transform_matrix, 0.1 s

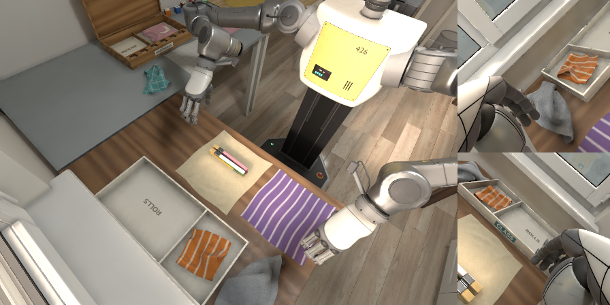R 526 -285 189, 0 0 -100, 98 20 0, 89, tips 10 -3 134, 25 102 135, 6 103 135, -11 104 131. L 646 233 191, 0 0 -100, -97 25 0, 53, tips 13 -16 134, 25 -86 135, 7 -85 135, -11 -86 131. Base. Camera 921 121 774, -46 -32 -83, -64 77 6
right matrix: -0.200 0.980 -0.001 0.526 0.980 0.200 0.000 -0.285 0.000 -0.002 -1.000 0.189; gripper: 0.089; thumb: 0.010 -0.003 0.134; index: 0.025 0.102 0.135; middle: 0.006 0.103 0.135; ring: -0.011 0.104 0.131
left matrix: -0.246 -0.969 -0.003 0.646 -0.969 0.246 0.004 0.233 -0.003 0.004 -1.000 0.191; gripper: 0.053; thumb: 0.013 -0.016 0.134; index: 0.025 -0.086 0.135; middle: 0.007 -0.085 0.135; ring: -0.011 -0.086 0.131
base: 0.000 0.000 0.000

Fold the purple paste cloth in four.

right matrix: -0.190 0.982 -0.004 0.529 0.982 0.190 -0.001 -0.243 -0.001 -0.004 -1.000 0.181; gripper: 0.080; thumb: 0.011 0.003 0.134; index: 0.025 0.098 0.135; middle: 0.006 0.098 0.135; ring: -0.011 0.099 0.131
left matrix: -0.220 -0.976 0.002 0.639 -0.976 0.220 -0.002 0.233 0.001 -0.003 -1.000 0.181; gripper: 0.057; thumb: 0.013 -0.015 0.134; index: 0.025 -0.088 0.135; middle: 0.007 -0.087 0.136; ring: -0.011 -0.087 0.131
